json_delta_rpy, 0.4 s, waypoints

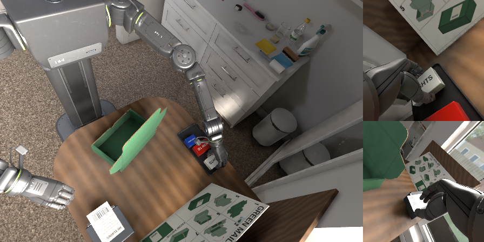R 539 -248 191, 20 16 -97, 75 61 26, 24, tips 13 21 104, 17 57 105, 4 57 105, -10 58 102, -23 60 92. L 728 295 26, 5 1 -100, -100 -2 -5, 47, tips 13 -8 105, 17 -68 105, 3 -68 105, -10 -69 102, -23 -64 92. Base. Camera 747 -154 888, -26 45 -86, 60 77 22

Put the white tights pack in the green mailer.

{"right": {"position": {"x": -0.1, "y": 0.0, "z": 0.1}, "thumb": {"thumb_x": 0.1, "thumb_y": -0.3, "thumb_z": 0.1}, "index": {"index_x": 0.0, "index_y": 0.2, "index_z": 0.0}, "middle": {"middle_x": 0.0, "middle_y": 0.2, "middle_z": 0.1}, "ring": {"ring_x": 0.0, "ring_y": 0.2, "ring_z": 0.0}, "little": {"little_x": -0.1, "little_y": -0.2, "little_z": 0.0}}, "left": {"position": {"x": 0.0, "y": 0.1, "z": 66.0}, "grip": 0.40, "thumb": {"thumb_x": -0.1, "thumb_y": -12.3, "thumb_z": -1.0}, "index": {"index_x": 0.0, "index_y": 7.0, "index_z": -0.8}, "middle": {"middle_x": 0.1, "middle_y": 4.0, "middle_z": -0.5}, "ring": {"ring_x": 0.0, "ring_y": 1.5, "ring_z": -0.1}, "little": {"little_x": 0.1, "little_y": 0.2, "little_z": 0.0}}}
